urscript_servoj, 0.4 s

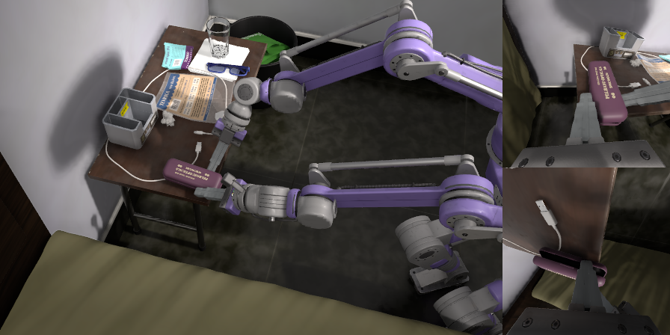R joints 30 56 118 48 62 -101, 649 -426 26, 56 34 -75, -74 62 -27, 0. L joints -32 78 105 27 21 156, 694 -367 26, 60 -64 -48, -61 -76 23, 0. Torso joints 9. Camera 822 387 1194, -19 -55 -81, -95 32 1
servoj([0.5195, 0.9825, 2.0509, 0.8343, 1.0894, -1.7593]) # right
rq_move(255) # right
servoj([-0.5588, 1.3605, 1.8301, 0.4762, 0.3730, 2.7169]) # left
rq_move(255) # left
set_torso([0.009])

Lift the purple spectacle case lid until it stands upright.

servoj([0.4588, 0.8826, 2.2817, 0.8102, 0.7217, -2.0464]) # right
servoj([-0.5599, 1.3859, 1.8087, 0.5228, 0.3948, 2.6738]) # left
